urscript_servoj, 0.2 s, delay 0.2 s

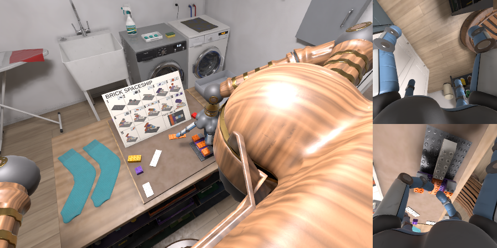R joints 101 101 -123 131 76 -57 -100, 355 -537 954, 2 2 -100, -65 76 0, 14, tips 0 -16 163, 146 0 157, 0 18 163, -144 0 160. L joints -28 76 87 116 -79 -98 4, 555 476 1066, 0 0 -100, 0 -100 0, 195, tips 0 110 179, 110 0 179, 0 -110 179, -110 0 179. Torso joints 422. Base. Head -50 48. Camera 87 -63 1665, 43 -50 -75, -76 -65 0
servoj([1.7626, 1.7694, -2.1442, 2.2914, 1.3331, -0.9883, -1.7440]) # right
rq_move(236) # right
set_thumb([0.000, -0.016, 0.163]) # right
set_index([0.146, 0.000, 0.157]) # right
set_middle([0.000, 0.018, 0.163]) # right
set_ring([-0.144, 0.000, 0.160]) # right
servoj([-0.4917, 1.3343, 1.5185, 2.0168, -1.3768, -1.7184, 0.0661]) # left
rq_move(0) # left
set_thumb([0.000, 0.110, 0.179]) # left
set_index([0.110, 0.000, 0.179]) # left
set_middle([0.000, -0.110, 0.179]) # left
set_ring([-0.110, 0.000, 0.179]) # left
set_torso([0.422])
set_base([0.000, 0.000, 0.0000])
set_head([-0.8662, 0.8439])

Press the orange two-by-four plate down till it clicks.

servoj([1.7552, 1.6916, -2.1302, 2.3013, 1.2656, -1.0714, -1.2618]) # right
rq_move(255) # right
set_thumb([0.000, -0.008, 0.163]) # right
set_middle([0.000, 0.010, 0.163]) # right
set_ring([-0.146, 0.000, 0.157]) # right
servoj([-0.4918, 1.3346, 1.5182, 2.0177, -1.3772, -1.7189, 0.0653]) # left
set_base([0.000, 0.000, -0.0002])
